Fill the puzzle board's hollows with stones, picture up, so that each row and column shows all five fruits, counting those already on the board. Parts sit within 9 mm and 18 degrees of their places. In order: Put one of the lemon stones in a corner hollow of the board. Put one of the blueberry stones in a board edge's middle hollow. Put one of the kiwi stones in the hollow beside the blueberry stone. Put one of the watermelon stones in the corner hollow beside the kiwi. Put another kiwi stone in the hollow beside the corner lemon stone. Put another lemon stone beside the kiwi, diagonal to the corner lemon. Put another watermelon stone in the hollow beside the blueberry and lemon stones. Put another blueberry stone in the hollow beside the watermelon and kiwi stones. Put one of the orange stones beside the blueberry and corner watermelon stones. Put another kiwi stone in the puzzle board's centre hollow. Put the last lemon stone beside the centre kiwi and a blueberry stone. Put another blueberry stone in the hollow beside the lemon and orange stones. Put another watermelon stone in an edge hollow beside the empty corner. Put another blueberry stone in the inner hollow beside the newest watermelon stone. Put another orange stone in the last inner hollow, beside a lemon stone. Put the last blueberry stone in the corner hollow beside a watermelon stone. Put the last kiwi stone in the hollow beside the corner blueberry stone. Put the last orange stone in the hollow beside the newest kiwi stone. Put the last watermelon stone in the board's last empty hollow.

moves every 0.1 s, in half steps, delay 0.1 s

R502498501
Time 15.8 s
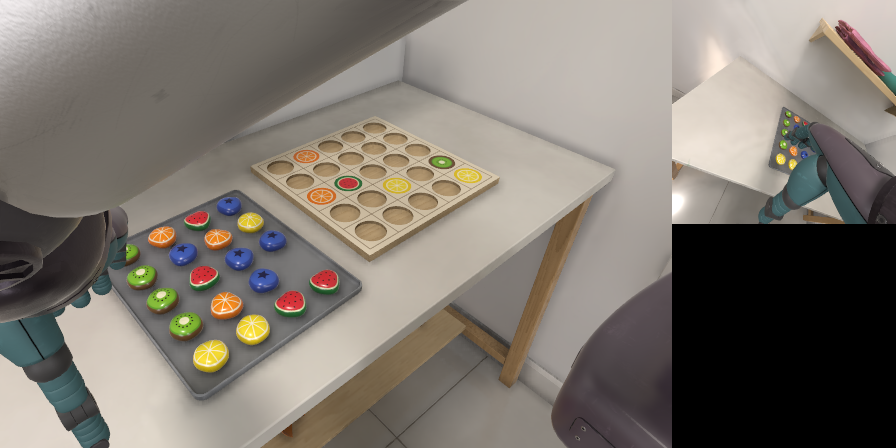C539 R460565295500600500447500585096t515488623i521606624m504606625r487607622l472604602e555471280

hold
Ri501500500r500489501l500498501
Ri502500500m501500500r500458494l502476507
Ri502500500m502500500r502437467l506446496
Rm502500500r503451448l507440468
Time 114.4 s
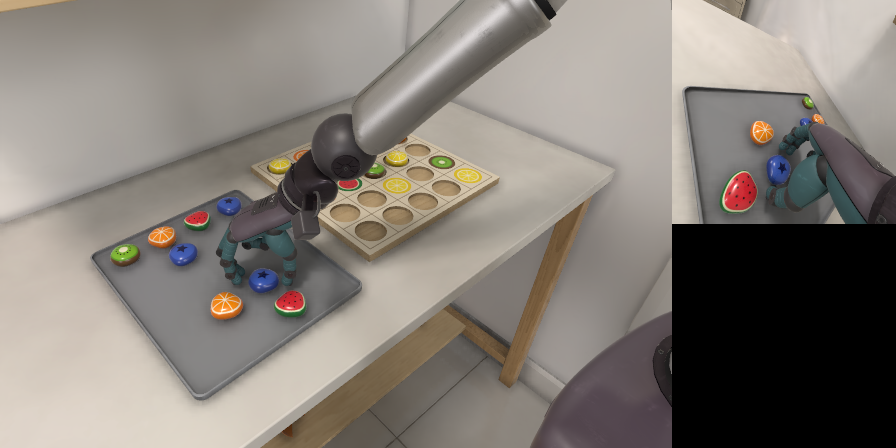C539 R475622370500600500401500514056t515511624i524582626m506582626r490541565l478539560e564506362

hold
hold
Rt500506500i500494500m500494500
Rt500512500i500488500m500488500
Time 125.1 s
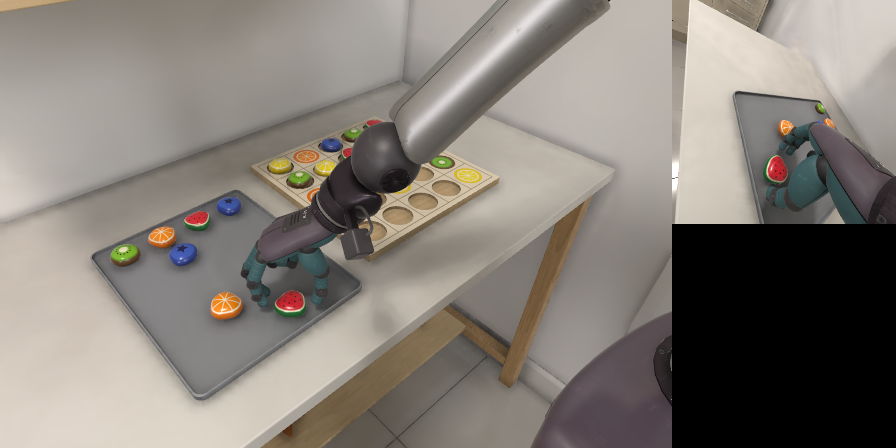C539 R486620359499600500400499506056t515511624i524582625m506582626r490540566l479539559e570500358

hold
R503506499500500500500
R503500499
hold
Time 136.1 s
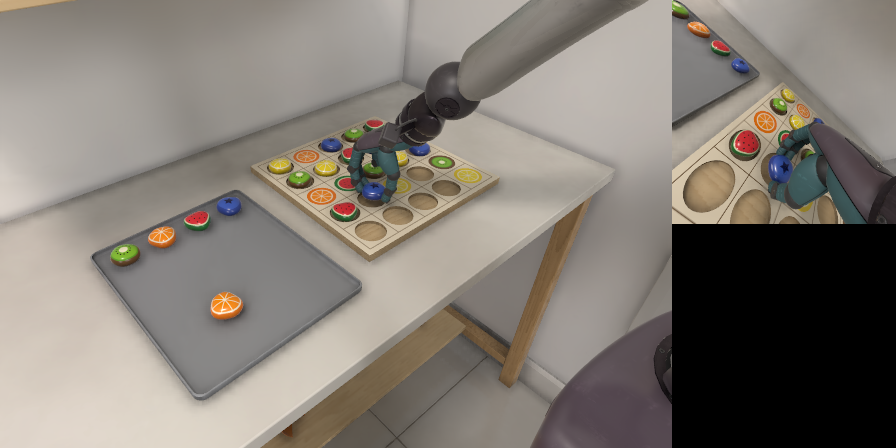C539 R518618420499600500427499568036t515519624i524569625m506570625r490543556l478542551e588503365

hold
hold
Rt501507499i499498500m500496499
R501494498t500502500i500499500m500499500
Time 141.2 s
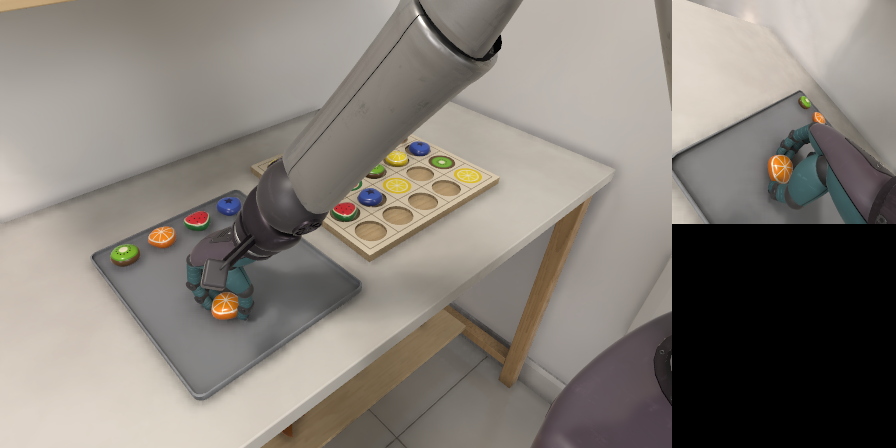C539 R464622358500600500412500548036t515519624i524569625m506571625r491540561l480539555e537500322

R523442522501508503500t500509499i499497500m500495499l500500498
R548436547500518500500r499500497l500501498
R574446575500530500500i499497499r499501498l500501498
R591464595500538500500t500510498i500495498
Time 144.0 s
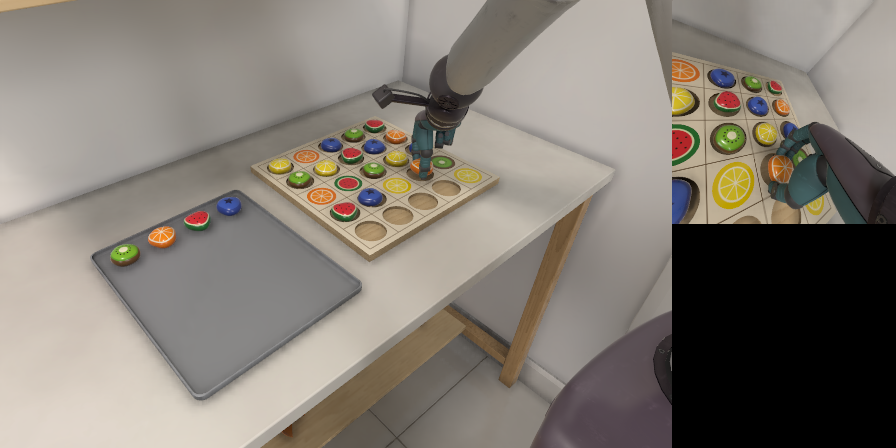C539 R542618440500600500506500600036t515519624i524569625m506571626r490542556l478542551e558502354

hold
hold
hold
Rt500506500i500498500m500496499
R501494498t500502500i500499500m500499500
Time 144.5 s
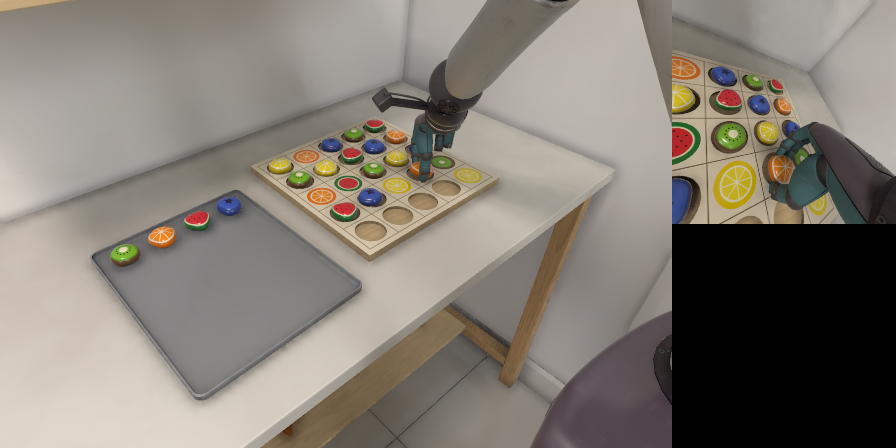C539 R542619440500600500505500600036t514519624i524569625m506571626r490542556l478542551e557502354

R501486498t500499500i500501500m500501500
R497474497t500497500i500503500m500503500
R475464492t500495500i500505500m500505500
R447458483t500492500i500512500m500510500r500500503l500498504
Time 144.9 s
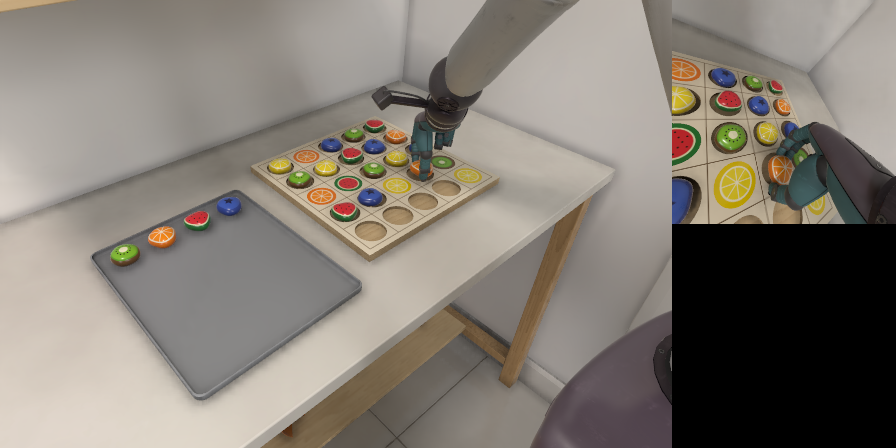C539 R542617440500600500505500600041t514516624i524571626m506573626r490542556l478542551e558500353

R408462472t501496500r500499504l500499503
R381470463r500498507l501498506
R366484457r500500504l501499504e448510473
R360492457r500500503l500500503e444518478
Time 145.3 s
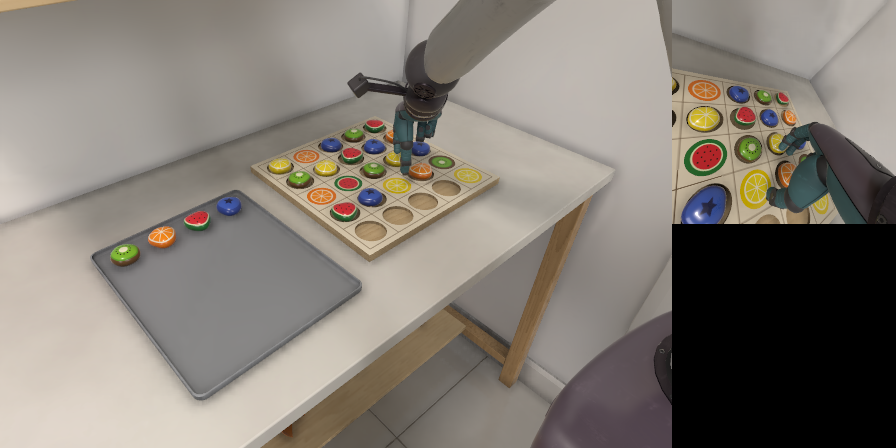C539 R527611436500600500505500600056t515511624i524582626m506583626r490541562l478539556e553500347

R360496457r500500502l500500502e443524481
R358498456e442528483
R358498456r500500502
R360498457r500500502l501500501
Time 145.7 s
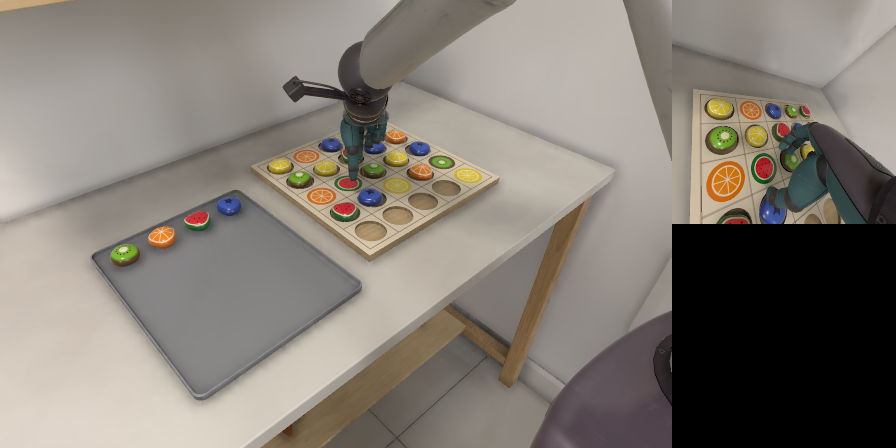C539 R504611429500600500505500600056t515511624i524582626m506583626r490541564l478539559e544504345

R360498457r500499501
R360500457
R360502457
R362504458
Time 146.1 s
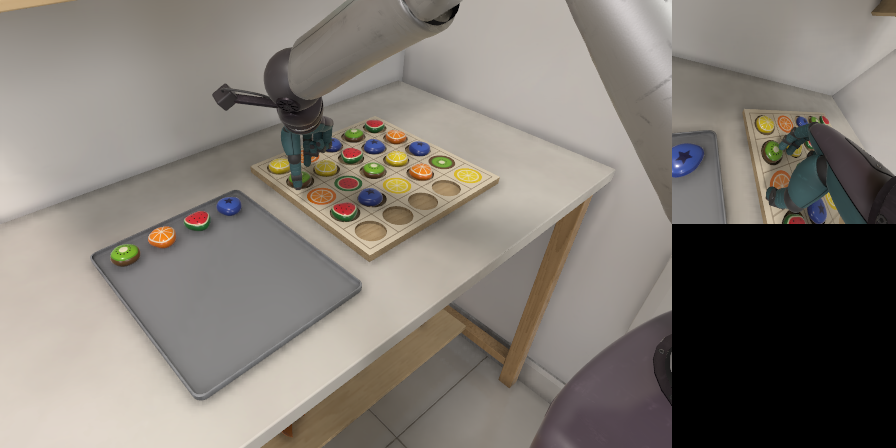C539 R481611422500600500506500600056t515511624i524582626m506583626r490540566l479539560e534511343

R374510460
R389514464
R422520475
R451520483
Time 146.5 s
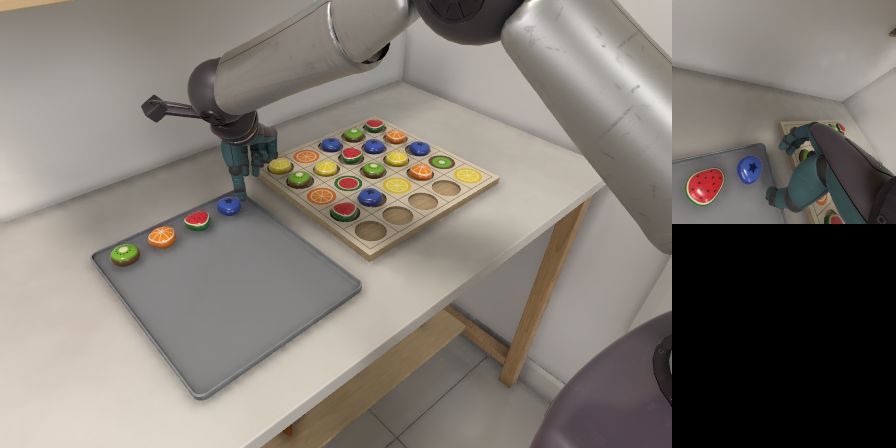C539 R462612417500600500506500600056t515511624i524582626m506583626r490540566l479539560e527519342

R479514494
R493506497
hold
hold
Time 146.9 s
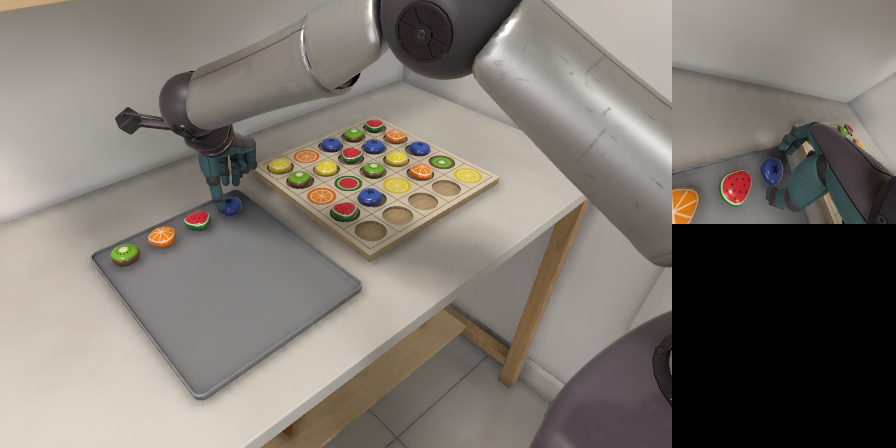C539 R455615415500600500506500600056t515511624i524582626m506583626r490540566l479539560e523524341

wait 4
R504498500
hold
hold
hold
R506518500
R509536499
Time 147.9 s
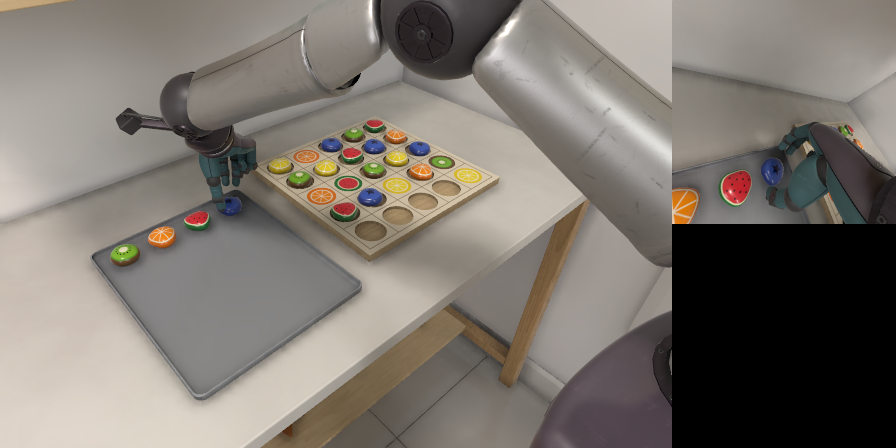C539 R456615415500600500505500600056t515511624i524582626m506583626r490540566l479539560e523524341

R509544499e492520510
R505534498
R503520499
hold
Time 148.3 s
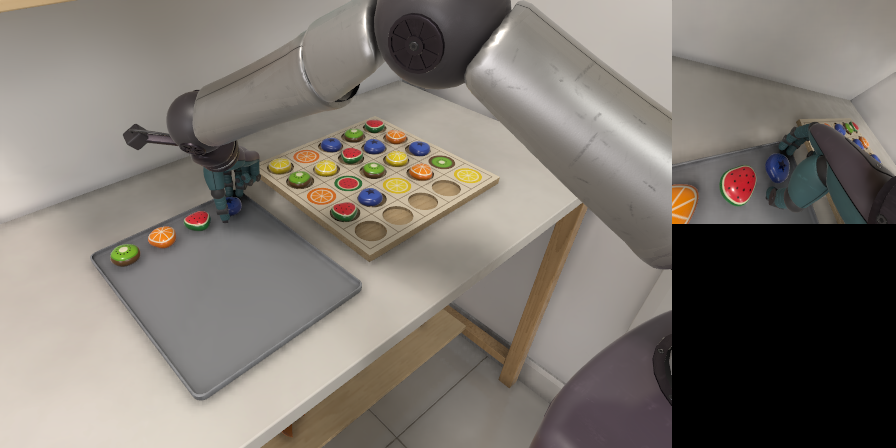C539 R456621415500600500505500600056t515511624i524582626m506582626r490540566l479539560e522526342

hold
hold
Rt500506500i500494500m500494500
Rt500512500i500488500m500488500
Rt500512500i500488500m500488500
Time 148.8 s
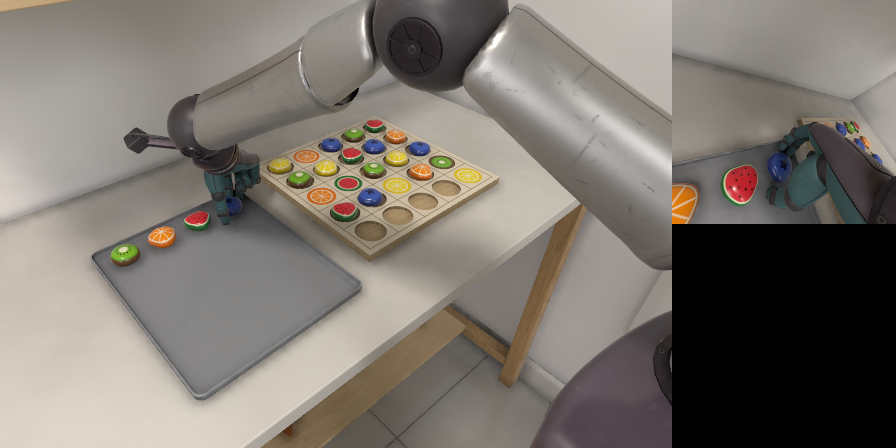C539 R456622415500600501505499600046t515515625i524576626m506576626r490540566l479539560e522527343

Rt500510500i500494500m500494500
Rt500501499i500499499m500499499
Rt500506499i499497499m500497499r500500499l500500499
Rt501510498i499495499m500495498r500500497l500500497
Rt501512498
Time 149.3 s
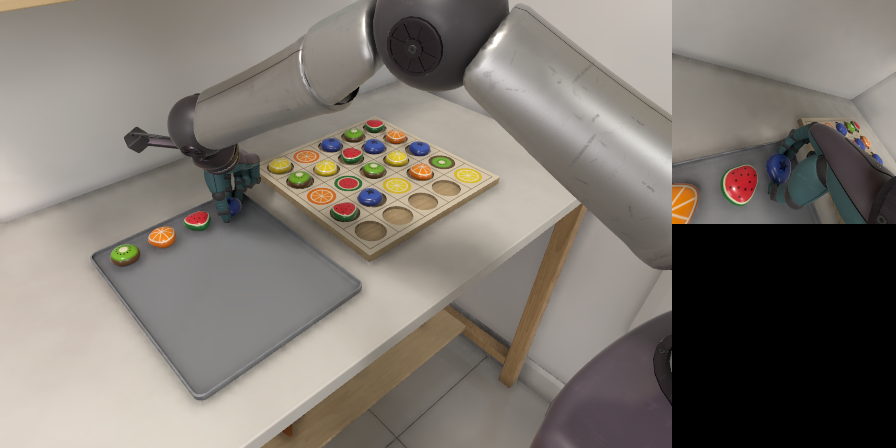C539 R456622415500600500505500600039t515518624i524571625m506572625r490540564l479539558e522527343

R503498499t501513498i499494499m500494498r500500497l501500497
R504488500r500500497
R507474499m500494499r500500497l501501498
R522452494r500500497l500500498
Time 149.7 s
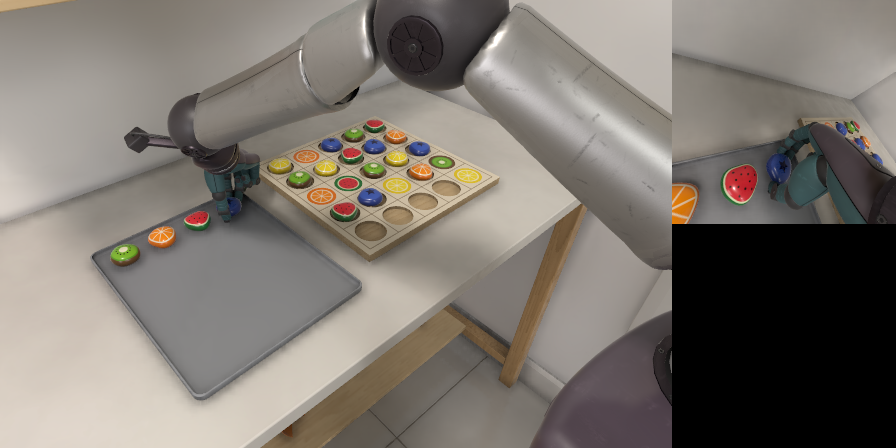C539 R457621415500600500506500600038t515518624i524571625m506571625r490540561l479539555e522526342

R546438486
R581440476r500501497l500500498
R612452467
R633470463
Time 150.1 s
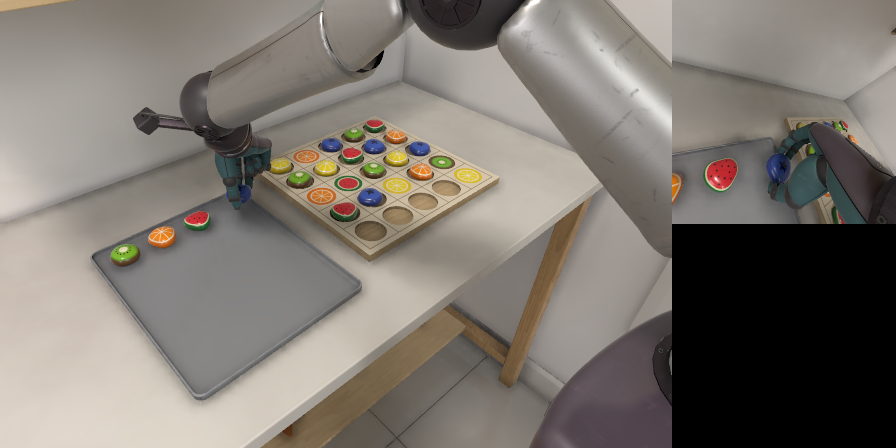C539 R467612412500600501505499600038t515518624i524571625m506571625r491541557l479540553e529514338

R644484458r499501499l500501499
R647492460
R646498457
R644500458r500502499l500501499e561444462
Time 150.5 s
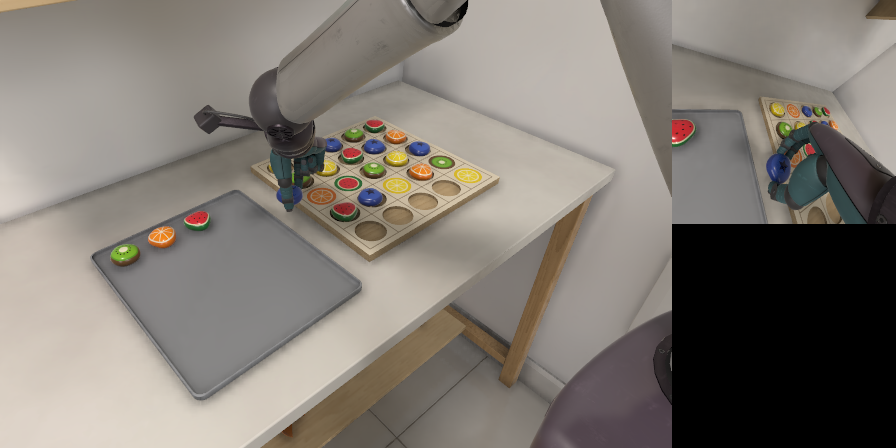C539 R487610406499600501505499600038t515518624i524571625m506571625r490541557l479541552e537503332

R639504459e555452464
R626508464e547462469
R605510469
R575512478
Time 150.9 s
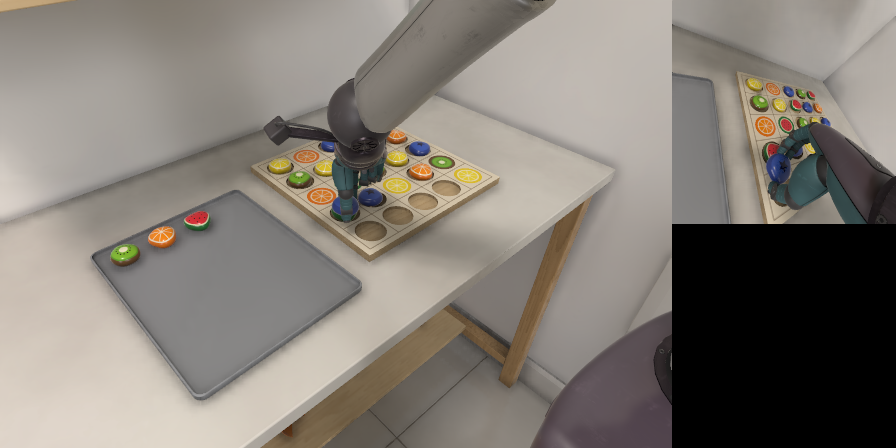C539 R510612399499600501505499600038t515518624i524571625m506571625r490543556l478542551e547493325

R548514487
R526518493
R512524496
R507526499
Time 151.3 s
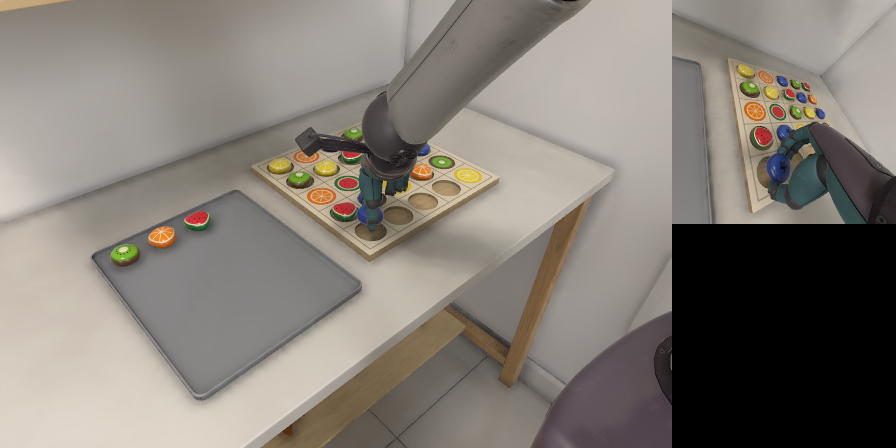C539 R516614398500600500505500600038t515518624i524571625m506571625r490543556l478542551e547493323

R503524499
R503520499
R502514501
R502506501
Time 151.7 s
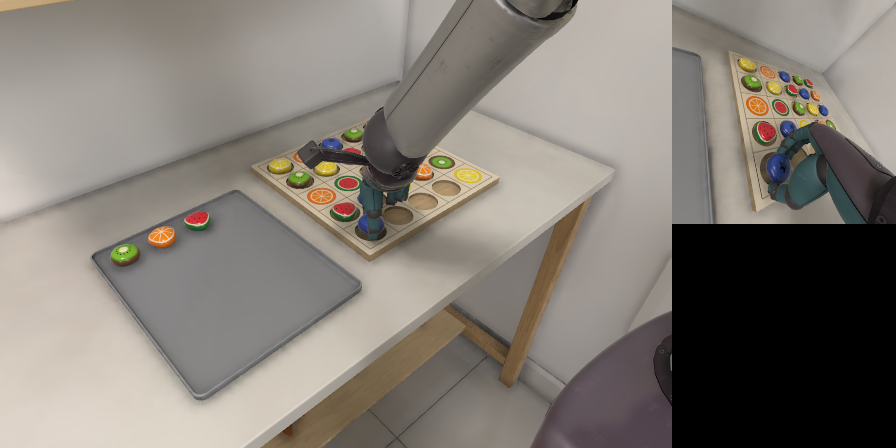C539 R516618397500600500505500600038t515518624i524571625m506571625r490543556l478542551e543495323

hold
hold
Rt500509499i500496500m500496499
R503494499t500503500i500499500m500498500
R503486499t500499500i500501500m500501500
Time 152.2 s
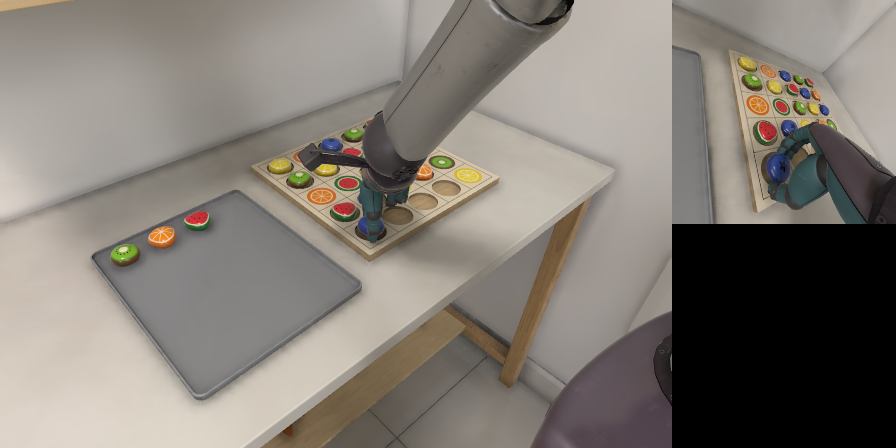C539 R516619398500600500505500600038t515518624i524571626m506571625r490543556l478542551e542496323

R499476497500498500500t500497500i500503500m500503500
R480468496500490500500t500495500i500505500m500505500
R457462494500478500500t500492500i500510500m500510500r500498504l500499504
R433466490500466500500t500496500r500499503l500499503
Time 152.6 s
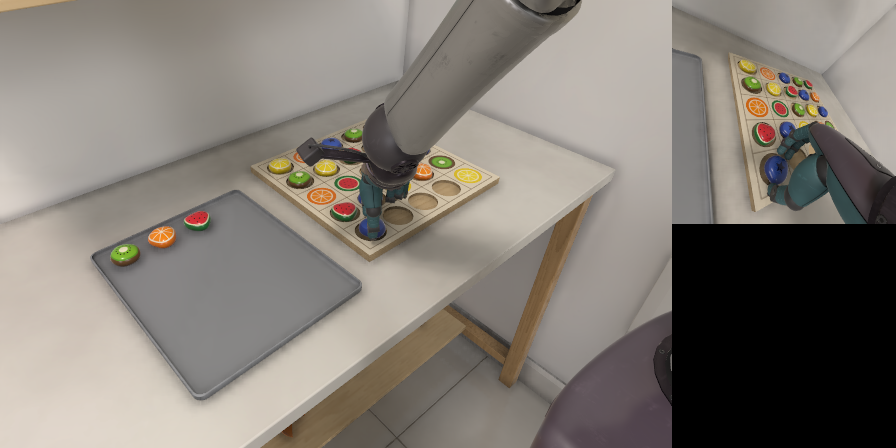C539 R515615397500600500503500600047t515514625i524576626m506576626r490543556l478541551e546493323

R417474486500456500500t500499500i500505500r500498506l501498506
R406482486500452500500m500501500r500500504l500500503
R403488485500450500500r500500504l500500503
R403492485500450500500r500500502l500500502
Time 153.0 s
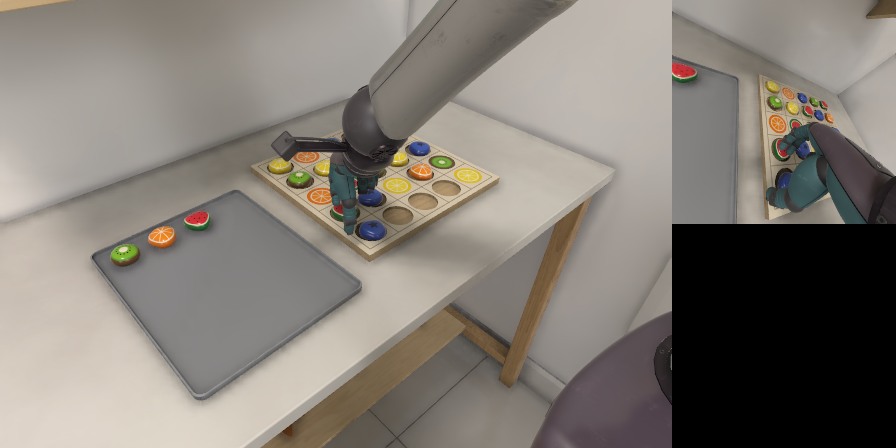C539 R503611396500600500483500598057t515511625i524582626m507583626r490541562l478540557e548493324

R401496484499450502500r500500502
R403498485501450503500r500500502
R403498485501450503500l501500501
R403498485501448503500r500499501
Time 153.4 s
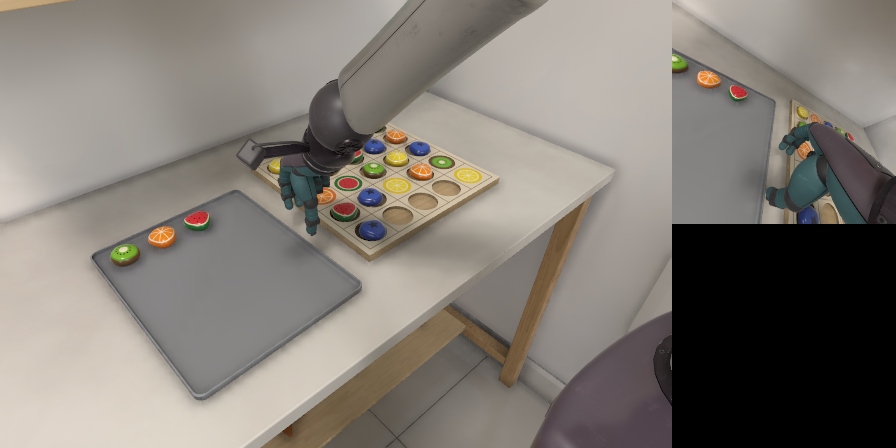C539 R485611393500600500453500588056t515511625i524582626m507582626r490541565l478540559e547495332

R401498484499448502500r500499501
R403498485500450500500
R403498485500450500500l500499500
R403496485500450500500
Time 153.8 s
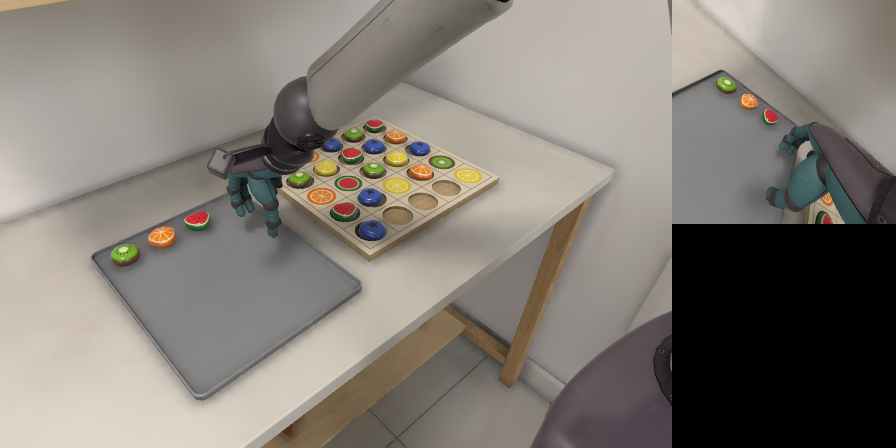C539 R471611391500600500432500573056t515511625i524582626m507582626r490540566l479540559e548499340

R403498485499450502500e509566602
R402496487499450502500e505576601
R402498487499450502500
R402496487499448502500
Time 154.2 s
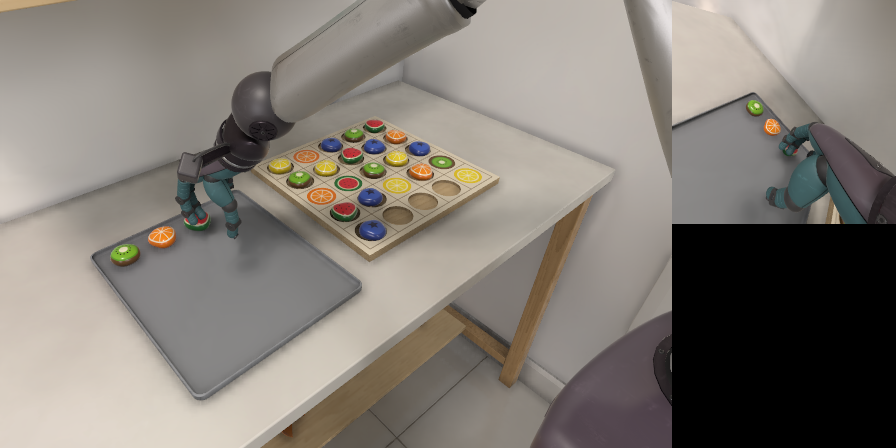C539 R452611388501600500413500548056t515511625i524582626m507582626r490540566l479539559e549512359

R403500485499448502500
R403502485499450502500
R405504486501450503500
R411508486499454502500
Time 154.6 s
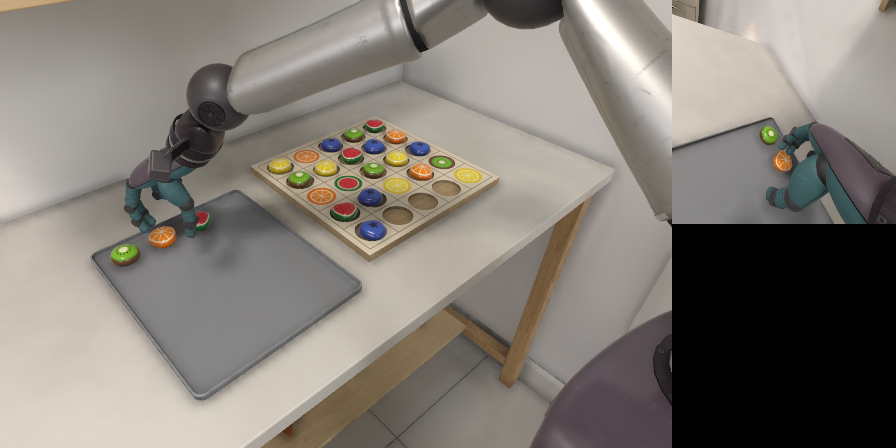C539 R438611386501600500403501525056t515511625i524582626m506582626r490540566l479539559e546525368

R425514489499460502500
R445518491499470502500
R465520495501480503500
hold
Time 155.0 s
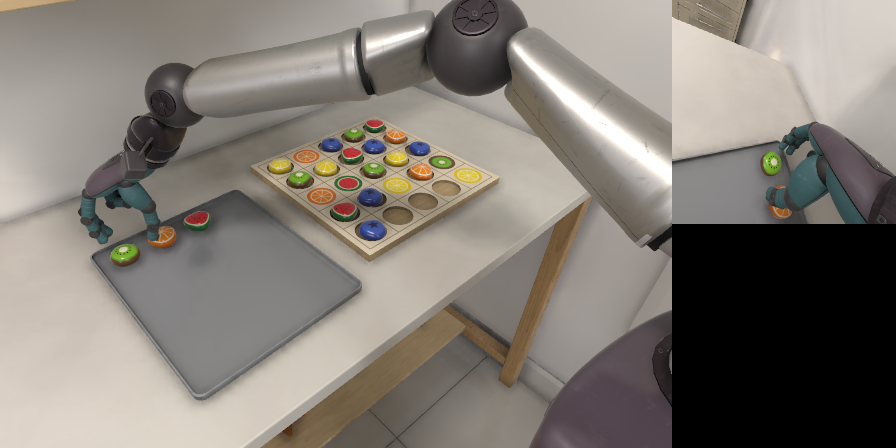C539 R424613384500600500400500502056t515511625i524582626m507582626r490540566l479539559e537542370

R494506498
R499500497500498500500
R501498498
hold
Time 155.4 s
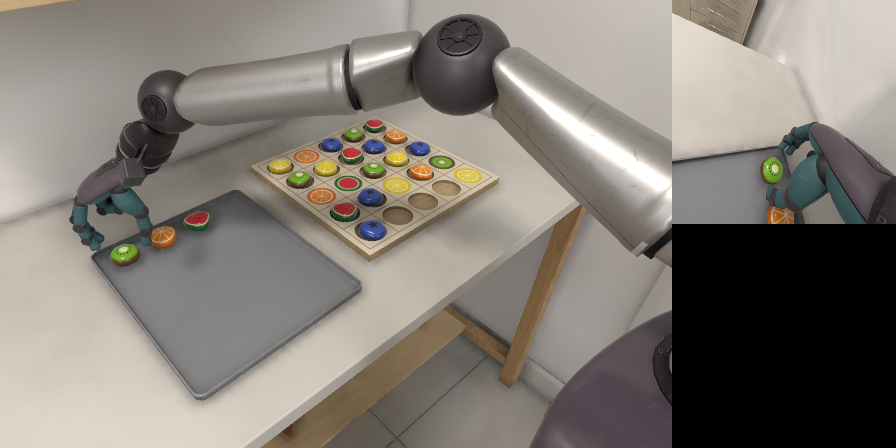C539 R422615384500600500400500497056t515511625i524582626m507582626r490540566l479539559e534546370

hold
R502518501
R500536500
R500544500
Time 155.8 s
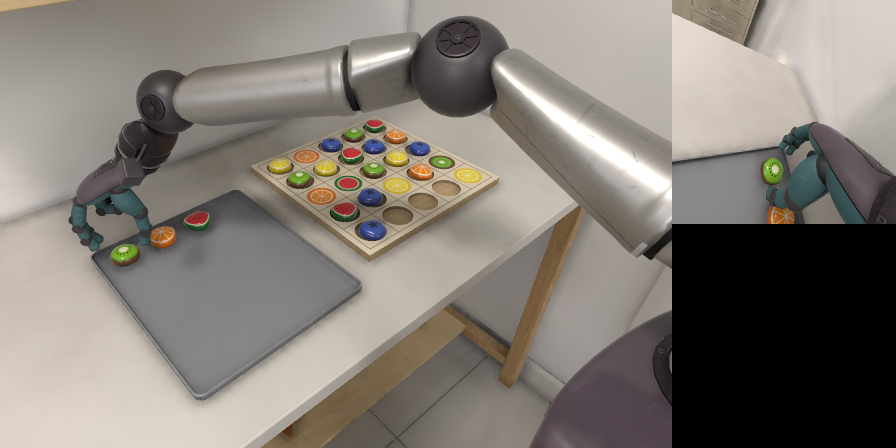C539 R422616384500600500400500497056t515511625i524582626m507582626r490540566l479539559e534547370

R500536500
R503520499
R503508499
hold
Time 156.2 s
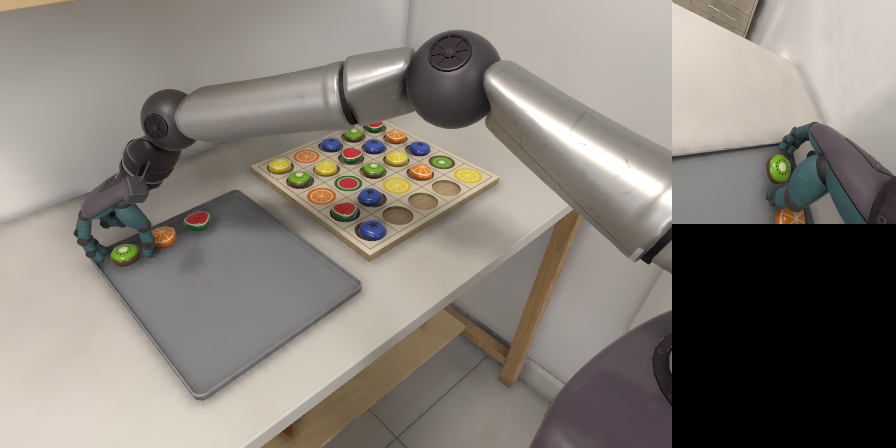C539 R421622384500600500400500497056t515511625i523581626m507582626r490540566l479539559e533549370

Rm500500499
hold
Rm499501500
Rt500512500i500489500m500489501
Ri500488500
